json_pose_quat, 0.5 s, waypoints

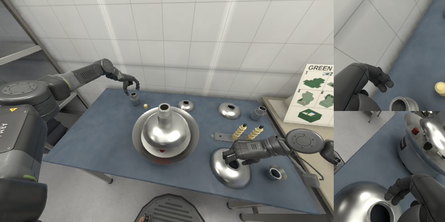R 356 -232 62, 0 2 -100, 0 100 2, 53, tips 15 13 124, 24 81 125, 6 81 125, -10 40 66, -21 39 59. L 690 348 120, 0 0 -100, -87 49 0, 63, tips 15 -7 124, 24 -85 126, 6 -86 125, -10 -40 66, -21 -39 59. Base. Head 10 39. Camera 149 15 559, 66 14 -73, 17 -98 -3
{"right": {"position": [0.356, -0.232, 0.062], "rotation": [0.000, -0.001, -1.000, -0.011], "gripper": 0.053, "thumb": [0.015, 0.013, 0.124], "index": [0.024, 0.081, 0.125], "middle": [0.006, 0.081, 0.125], "ring": [-0.010, 0.040, 0.066], "little": [-0.021, 0.039, 0.059]}, "left": {"position": [0.690, 0.348, 0.120], "rotation": [0.001, 0.503, -0.864, 0.001], "gripper": 0.063, "thumb": [0.015, -0.007, 0.124], "index": [0.024, -0.085, 0.126], "middle": [0.006, -0.086, 0.125], "ring": [-0.010, -0.040, 0.066], "little": [-0.021, -0.039, 0.059]}, "base": [0.000, 0.000, 0.000], "head": [0.175, 0.682]}

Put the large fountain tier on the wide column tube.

{"right": {"position": [0.355, -0.232, 0.051], "rotation": [-0.001, -0.001, -1.000, -0.011], "index": [0.024, 0.080, 0.125], "ring": [-0.010, 0.040, 0.065]}, "left": {"rotation": [0.001, 0.503, -0.865, 0.001], "thumb": [0.014, -0.008, 0.124]}}
